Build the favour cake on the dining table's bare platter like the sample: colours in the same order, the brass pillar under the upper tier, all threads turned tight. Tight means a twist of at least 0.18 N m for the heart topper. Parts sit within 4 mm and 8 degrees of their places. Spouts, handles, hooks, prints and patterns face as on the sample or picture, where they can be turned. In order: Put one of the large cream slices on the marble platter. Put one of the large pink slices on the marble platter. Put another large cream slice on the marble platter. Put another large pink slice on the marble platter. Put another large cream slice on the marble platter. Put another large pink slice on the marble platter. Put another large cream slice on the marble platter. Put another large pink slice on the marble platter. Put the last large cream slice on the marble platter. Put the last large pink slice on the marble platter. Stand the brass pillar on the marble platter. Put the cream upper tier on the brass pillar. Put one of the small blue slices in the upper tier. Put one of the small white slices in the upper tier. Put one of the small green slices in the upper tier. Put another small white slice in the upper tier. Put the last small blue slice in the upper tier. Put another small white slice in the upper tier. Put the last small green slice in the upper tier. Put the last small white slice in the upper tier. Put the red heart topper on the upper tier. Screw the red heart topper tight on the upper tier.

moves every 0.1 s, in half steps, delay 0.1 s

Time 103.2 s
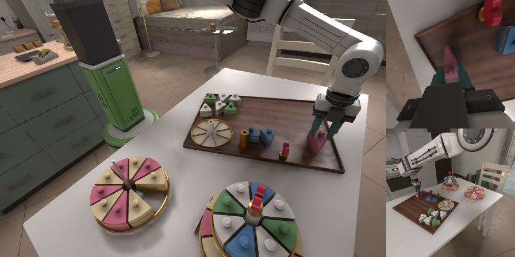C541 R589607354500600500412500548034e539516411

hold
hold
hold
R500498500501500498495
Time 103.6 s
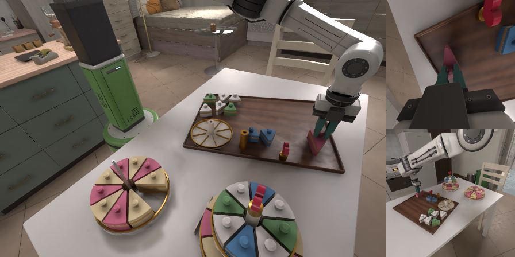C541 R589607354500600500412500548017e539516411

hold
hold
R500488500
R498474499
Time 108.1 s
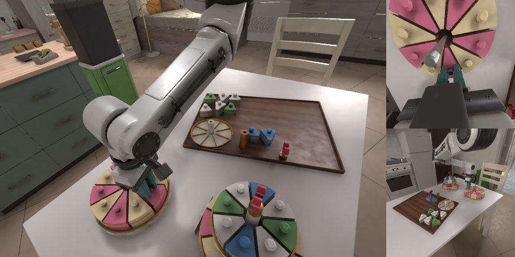C541 R459602311500600500536500593016e515513363

hold
hold
hold
hold
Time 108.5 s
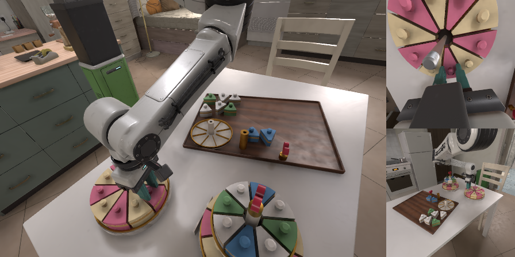C541 R459603311500600500536500593026e515513363

R500488500
R499474502
R503450502500498500500
R512434508500494500500
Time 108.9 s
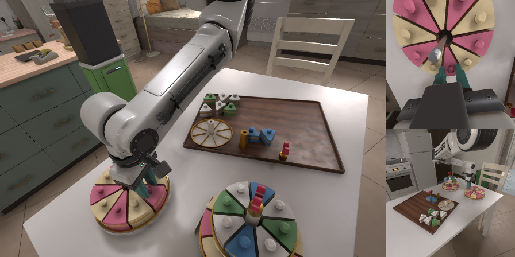C541 R459599311500600500536500593026e516512363

R537434524500482500500e542460530
R562448541502472501518e559464556
R578470552502464501500e562478572
R583488555500462500500e556488578
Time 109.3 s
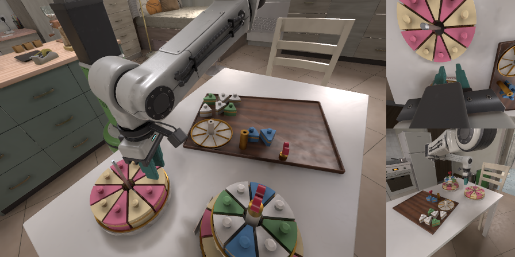C541 R468587317500600500522500598026e524505370

R583500555500462500500e554494586
R583504555500462500500e546496586
R583506555500462500500
R585506553500462500500
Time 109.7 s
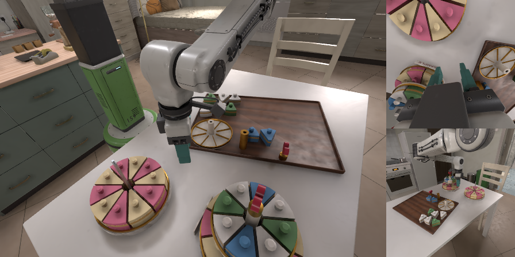C541 R486587329500600499493501600044e535503387

R583506555502462501500
R583508555503462499500e523498585
R583508555501462498500e520490583
R583508555500462500500
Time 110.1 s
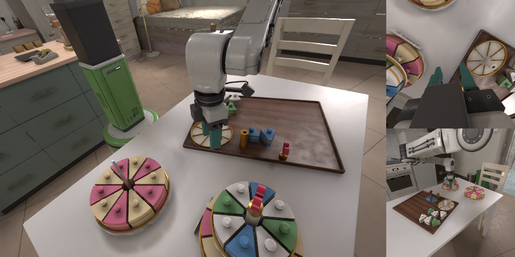C541 R506589342500600500463500593044e543502411

R583508555500462500500
R580510553500462500500
R575514547500466500500
R562518541500472500500e499502549
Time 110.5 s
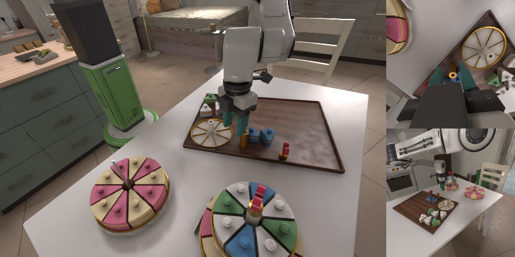C541 R521591352500600500441500581044e544503424

R542518528501482498500
R523516515501490498500
R508510506
R503502502500498500500
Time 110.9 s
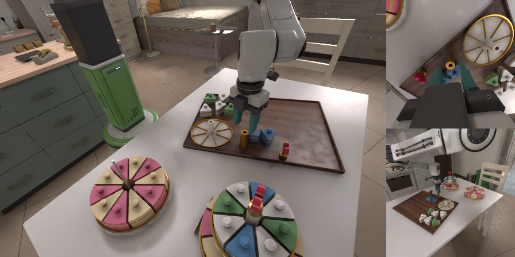C541 R529594357500600500432500573044e544504432

hold
hold
R498512499
R499524497
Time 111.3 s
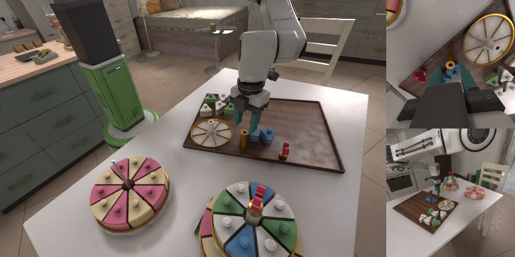C541 R530595357500600500431500573044e543505432

R498532499
R498530499
R500522500
R500512500
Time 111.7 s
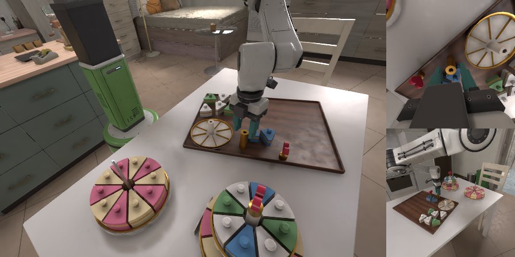C541 R530601357500600500431500573044e543508431

hold
hold
R500498500500500500476
hold
hold
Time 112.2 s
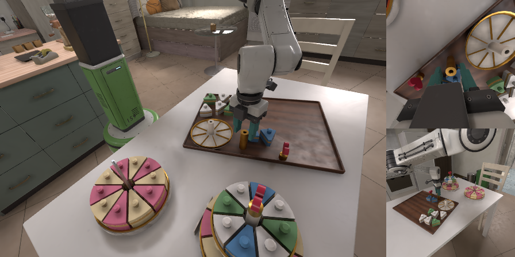C541 R530602357500600500431500573044e542509431

hold
hold
hold
R500500500500500500495
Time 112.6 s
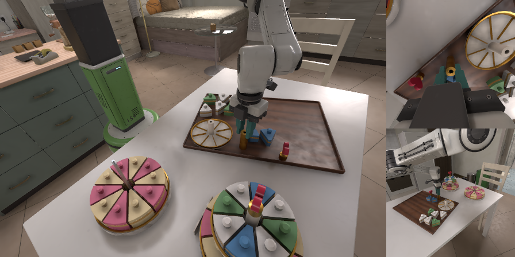C541 R530602357500600500431500573024e542509431

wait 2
R496488499
R491476496
R474458488
R454446479e508470477
